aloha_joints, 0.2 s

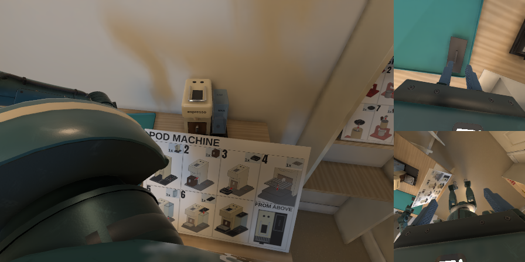R joints 152 3 -123 48 -27 115 -140, 411 -64 631, 0 0 -100, 0 -100 0, 110. L joints 62 125 -100 121 76 -46 52, 170 561 117, 13 14 -98, 76 -65 1, 30. Torso joints 430. Base. Head 50 41. Camera 83 65 586, 48 58 -66, 77 -64 0
[1.084, 2.186, -1.741, 2.120, 1.333, -0.808, 0.913, 0.27, 2.656, 0.051, -2.153, 0.838, -0.476, 2.012, -2.435, 1.00, 0.430, 0.000, 0.000, 0.000, 0.880, 0.720]

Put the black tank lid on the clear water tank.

[1.086, 2.161, -1.836, 2.099, 1.240, -0.735, 0.972, 0.27, 2.656, 0.049, -2.153, 0.833, -0.476, 2.015, -2.436, 1.00, 0.430, 0.000, 0.000, 0.000, 0.879, 0.720]
